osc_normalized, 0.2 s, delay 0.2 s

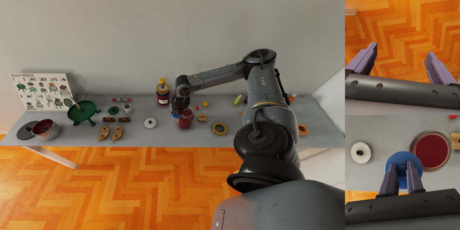R 353 -552 216, 22 -34 -92, -85 -53 0, 20. L 564 343 150, 11 -9 -99, 8 -99 10, 94. Base. Head -68 54. Camera 188 -68 875, 22 -55 -81, -93 -38 0

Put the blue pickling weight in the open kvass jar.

[-0.099, -0.145, -0.002, 0.000, 0.000, 0.000, 0.78, 0.000, 0.000, 0.000, 0.000, 0.000, 0.000, -1.00, 0.000, 0.000, 0.000, 0.000, 0.000]
